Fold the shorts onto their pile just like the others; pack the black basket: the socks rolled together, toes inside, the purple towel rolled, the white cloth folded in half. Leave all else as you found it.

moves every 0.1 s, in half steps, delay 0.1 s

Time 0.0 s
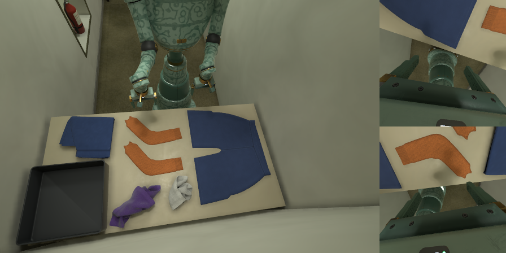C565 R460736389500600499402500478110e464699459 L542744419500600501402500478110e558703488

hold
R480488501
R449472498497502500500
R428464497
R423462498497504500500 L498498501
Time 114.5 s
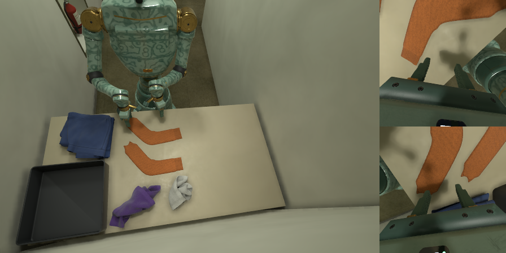C565 R434770377506598480501479402060e381740437 L478772397505598480450520584060e509748464

R505502506504512499500 L516502476506506501500
R510504512508524501500 L531504453508512501500
R511508514508528501500 L535508445510514502500
R511512514510528500497 L535510448510514502497
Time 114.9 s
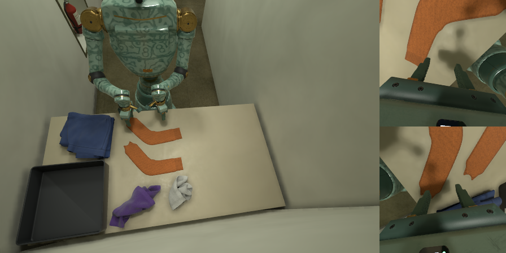C565 R436771379503599483487484402060e385741437 L483773389503599485456515588060e513745456

R509516514510530500497 L531512453508516501500
R507516512510530500500 L530514457508516501500
R507520512510528500500 L528518459508514501500
R507524512510528500500 L525520461508514501500
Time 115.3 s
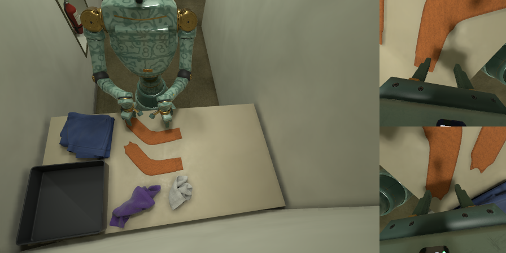C565 R437774382501599490468491406057e389742438 L489776380502600492465509593057e517741449

R505526509511528501500 L523522465508514501500
R504528507510528500500 L520524468510514502500
R502530506508528501500 L519528469507512502500
R501534504507526499500 L515534472503508500500
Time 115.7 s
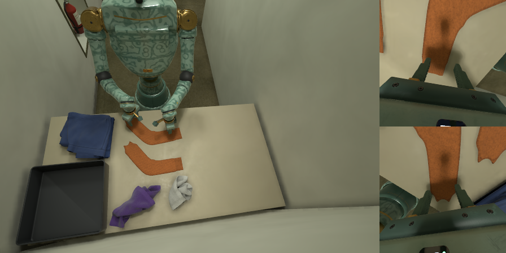C565 R438780383500600497449498414057e392743439 L494782372500600499475501597057e520735440

R501544504504522499500 L514542476
R500552503500516500500 L510546481500500500500
R498536501498508501500 L505532491
L500510497
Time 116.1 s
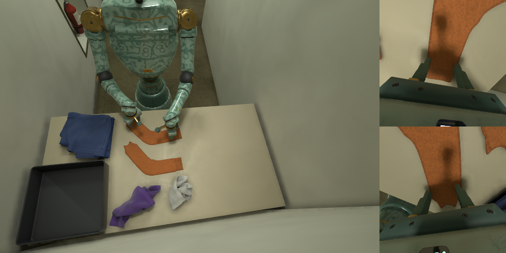C565 R438790384500600500437500423057e393744440 L497791367500600501477499597057e520731436

L500500500
hold
hold
hold
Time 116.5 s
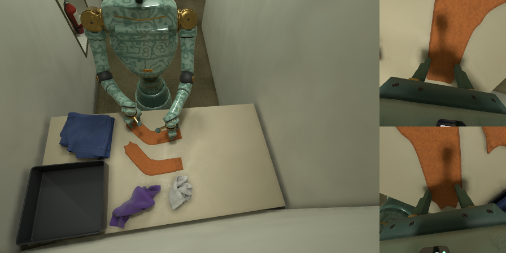C565 R438790384500600500437500423057e393744440 L497791367500600500477500597057e520731435

L498500501
R501498502 L497498503
hold
hold
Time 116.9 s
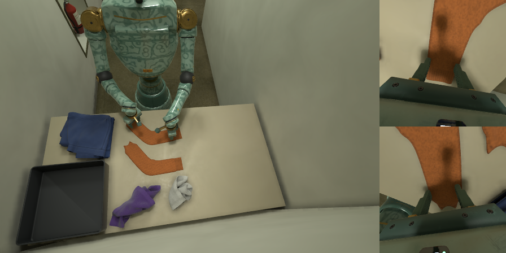C565 R438790384500600500437500423057e393744440 L496791367500600500477500597057e520731435

hold
R500502500 L500504500
R500510500 L500510500
R500514500 L500514500
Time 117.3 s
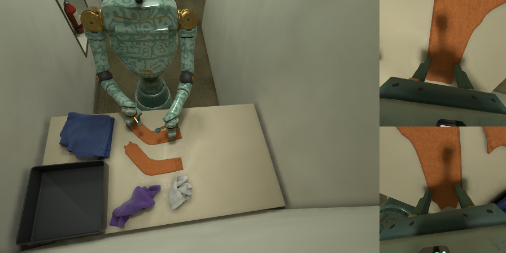C565 R438791384500600500437500423057e393744440 L496792367500600500477500597057e520731435

R500516503 L498516501
R501514502 L500516503
R500516500 L501516502
R500512500 L500512500
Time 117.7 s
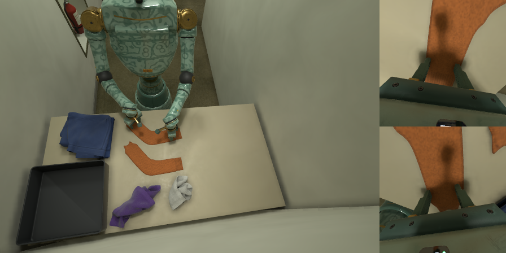C565 R439795384500600500437500423057e393744440 L497796367500600500477500597057e519731435

R498508501502500499497 L500508500
hold
R498506501
R500504503 L500504500
